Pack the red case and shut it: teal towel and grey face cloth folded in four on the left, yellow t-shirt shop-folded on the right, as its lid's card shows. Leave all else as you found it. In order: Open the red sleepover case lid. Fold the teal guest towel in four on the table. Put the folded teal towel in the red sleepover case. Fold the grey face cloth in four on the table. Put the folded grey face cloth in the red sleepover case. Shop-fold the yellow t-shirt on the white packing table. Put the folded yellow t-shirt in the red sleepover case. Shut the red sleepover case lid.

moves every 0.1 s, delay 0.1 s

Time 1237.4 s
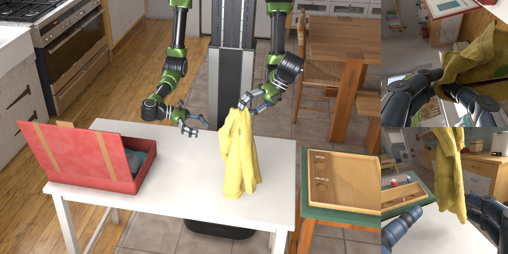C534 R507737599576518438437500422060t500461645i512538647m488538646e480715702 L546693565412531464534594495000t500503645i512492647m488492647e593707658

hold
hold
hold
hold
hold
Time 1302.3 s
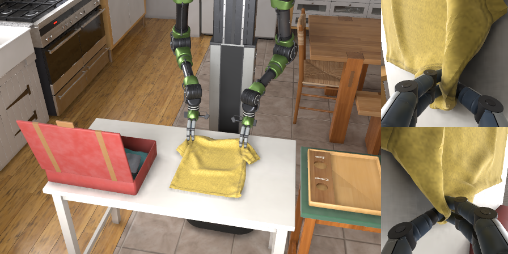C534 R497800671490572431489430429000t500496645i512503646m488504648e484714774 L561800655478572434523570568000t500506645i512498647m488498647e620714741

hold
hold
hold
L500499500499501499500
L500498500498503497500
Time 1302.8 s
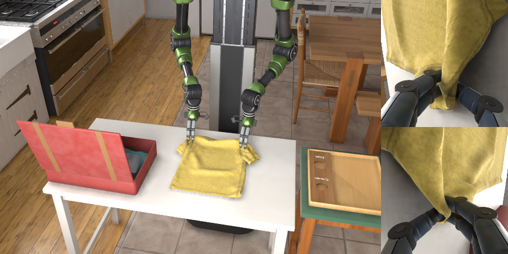C534 R497800671490572431489430429000t500496645i512503646m488504648e484714774 L561800655478572434523570568000t500506645i512498647m488498647e619714741

L500496500497506494500
L500495500496509491500
L499493500494511489500
L499492500493514486500
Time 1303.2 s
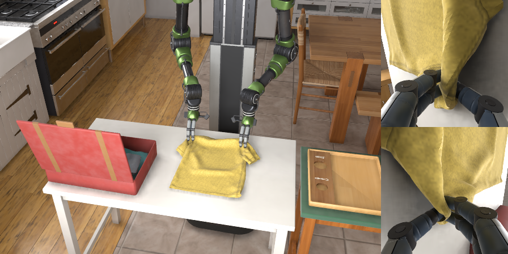C534 R497800671490572431489430429000t500496645i512503646m488504648e484714774 L561799655478571433532570564000t500506645i512498647m488497647e620714741

L499492500492515485500
L499491500492516483500
L498491500492516483500
L498490500492516483500
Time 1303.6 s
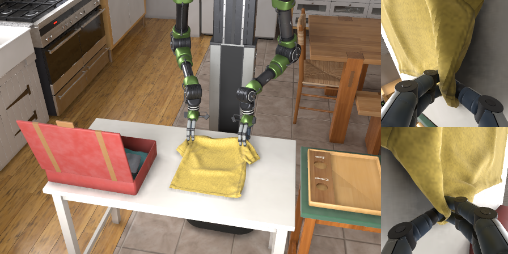C534 R497800671490572431489430429000t500496645i512503646m488504648e484714774 L561797655478569431554567550000t500506645i512498647m488497647e623714737

L498491500493516483500
L498491500493516483500
L497491500493517482500
L497491500493517482500
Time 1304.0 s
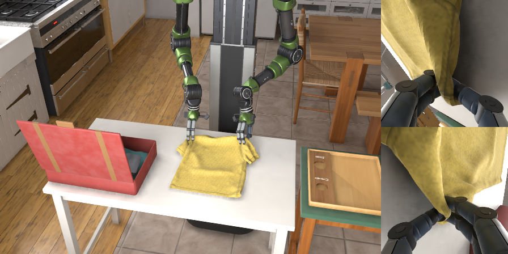C534 R497800671490572431489430429000t500496645i512503646m488504648e484714774 L560794655479568430573559535000t500506645i512498647m488498647e625714734

L496490500493516482500
L495490501493516482500
L494490501493515482500
L493490502493515481500
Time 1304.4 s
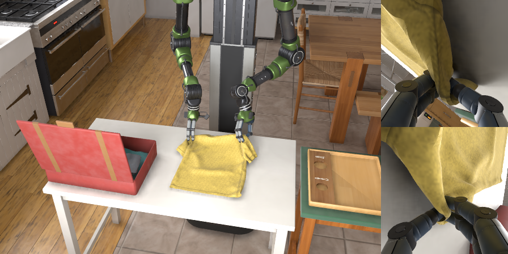C534 R497800671490572431489430429000t500496645i512503646m488504648e484714774 L559791655479567429587546517000t500506645i512498647m488498647e626715730

L492490502493515481500
L491490502493515481500
L490490502493515481500
L490491502493515481500
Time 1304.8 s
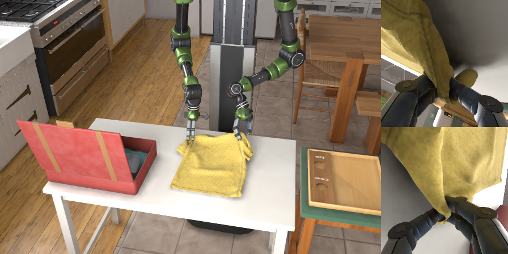C534 R497800671490572431489430429000t500496645i512503646m488504648e484714774 L556788655481566427596528500000t500506645i512498647m488498647e625716726

L490492502494515481500
L489493503494515481500
L489494503494516481500
L490495503494516481500
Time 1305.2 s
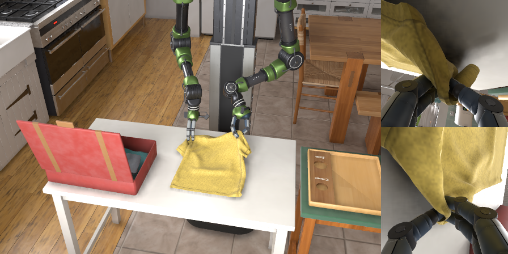C534 R497800671490572431489430429000t500496645i512503646m488504648e484714774 L554786656482565426598510485000t500506645i512498647m488498647e623716723

L491497502495516482500
L491498502495516482500
L492500502496516482500
L492501503496517482500
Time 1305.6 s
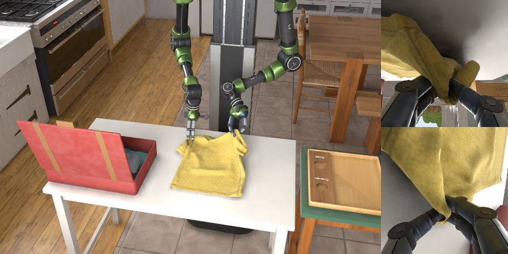C534 R497800671490572431489430429000t500496645i512503646m488504648e484714774 L551785656482564426594490469000t500506645i512498648m488498647e622717721

L492503503496517482500
L492503503496517482500
L492504502496517482500
L493504502496517482500
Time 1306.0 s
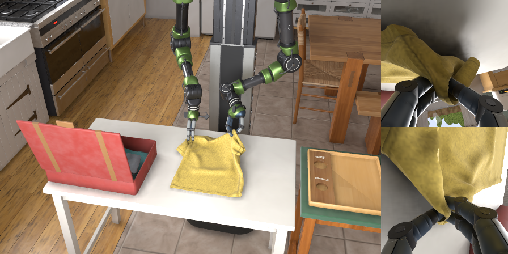C534 R497800671490572431489430429000t500496645i512503646m488504648e484714774 L548786657481565426584471453000t500506644i512498648m488498647e621717719

L493505502496517482500
L493505502496517482500
L493506502496517482500
L494506502496518482500
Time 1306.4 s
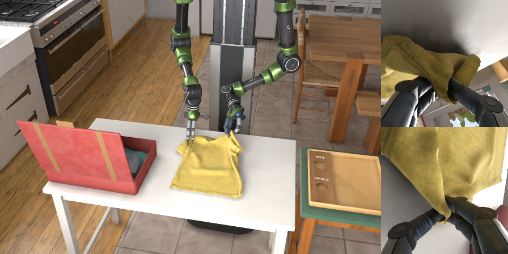C534 R497800671490572431489430429000t500496645i512503646m488504648e484714774 L546787657481566427567455441000t500505644i512498648m488498647e620718718

L494506502496518483500
L495507502496518483500
L495507502497518483500
L496508502497518483500
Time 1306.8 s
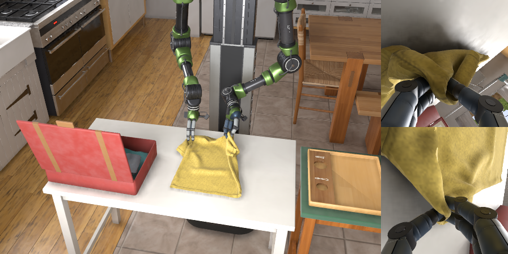C534 R497800671490572431489430429000t500496645i512503646m488504648e484714774 L544790658479567428543441432000t500505644i512498648m488498647e621718718

L496509502496518483500
L496510502496519484500
L497511501496519484500
L497512501496519484500
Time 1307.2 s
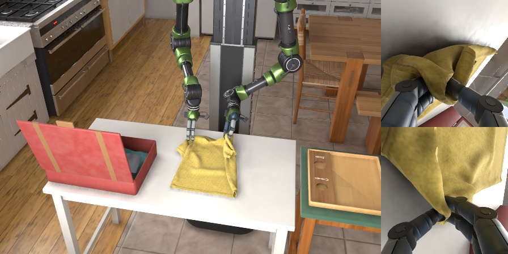C534 R497800671490572431489430429000t500496645i512503646m488504648e484714774 L542793658477568430518432429000t500505644i512498648m488498647e622717718

L497512501496519484500
L497512501496519485500
L498511501496517486500
L498510501497515488500
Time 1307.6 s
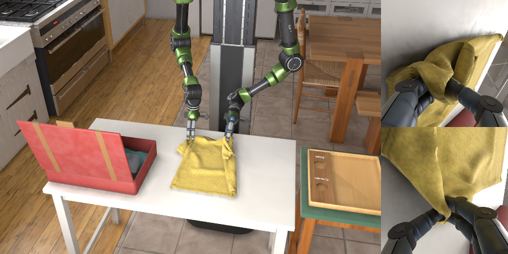C534 R497800671490572431489430429000t500496645i512503646m488504648e484714774 L542796658475569432496429430000t500505644i512498648m488498647e623717719

L499509501497512491500
L500507501498509493500
hold
hold
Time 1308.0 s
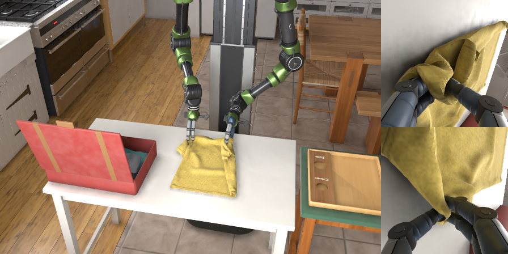C534 R497800671490572431489430429000t500496645i512503646m488504648e484714774 L541799659474569433480428434000t500505644i512498648m488498647e623717720

hold
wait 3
L500499501t500472482m500525485
L500498501t500481488i500516489m500516490
L500497501t500501497i500496497m500497497
